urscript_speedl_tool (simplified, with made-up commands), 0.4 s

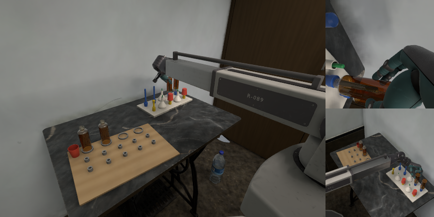R 42 363 1048, 60 72 35, -50 0 86, 32, tips 15 21 122, 24 68 123, 6 68 123, -9 30 72, -17 31 62. Base. Camera 499, 1 48 88, 100 -1 0

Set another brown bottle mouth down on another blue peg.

speedl(in_tool([-0.004, 0.004, 0.001, 0.00, 0.02, 0.00]), a=5)
rq_move(209)
set_thumb([0.000, 0.000, 0.000])
set_index([0.000, 0.000, 0.000])
set_middle([0.000, 0.000, 0.000])
set_ring([0.001, -0.002, -0.014])
set_little([0.000, 0.000, -0.009])
set_base([0.000, 0.000, 0.000])
